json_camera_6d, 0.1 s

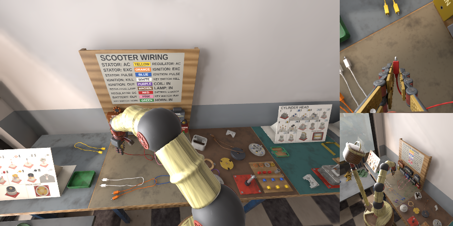R -319 246 865, -20 69 70, 39 -60 70, 11. Base. Camera 863, 0 -76 -65
{"arm": {"position": [-0.319, 0.246, 0.865], "rotation": [-0.901, -0.410, 0.146, 0.386, -0.598, 0.703], "gripper": 0.011}, "base": [0.000, 0.000, 0.000]}

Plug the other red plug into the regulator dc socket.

{"arm": {"position": [-0.307, 0.239, 0.874], "rotation": [-0.822, -0.505, 0.262, 0.539, -0.545, 0.642], "gripper": 0.000}, "base": [0.000, 0.000, 0.000]}
